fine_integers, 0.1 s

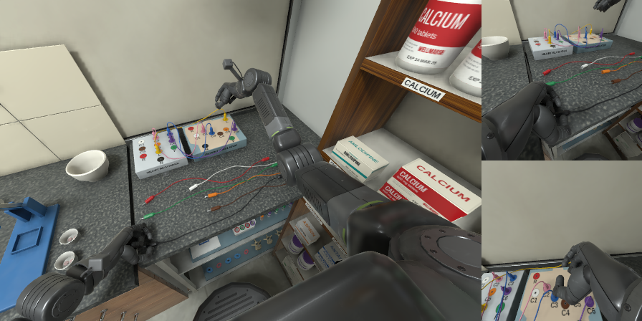R 723 -182 173, 18 66 -73, 97 -26 0, 10, tips 17 29 107, 18 64 108, 7 43 74, -10 40 66, -22 39 59. L 330 142 7, -2 -61 -79, -100 5 -1, 11, tips 18 -28 106, 18 -64 108, 7 -44 65, -10 -42 58, -22 -41 53. Base. Camera 66 -29 572, 62 -25 -74, -37 -93 0
72343,-18233,17347,-20398,-15621,-7997,967,1736,2917,10652,1759,6440,10754,658,4327,7369,-974,3999,6600,-2151,3934,5946,33011,14228,691,17929,-18922,6171,1082,1762,-2808,10626,1767,-6355,10811,674,-4426,6542,-962,-4231,5798,-2178,-4149,5278,0,0,0

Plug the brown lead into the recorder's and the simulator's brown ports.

72339,-18238,17357,-20393,-15618,-8003,986,1728,2971,10652,1755,6418,10753,655,4360,7349,-987,4010,6543,-2126,3951,5944,33090,14327,2410,18498,-19774,6236,1086,1766,-2805,10627,1737,-6512,10810,674,-4326,7242,-962,-3931,6198,-2131,-3960,5590,3,-1,-2
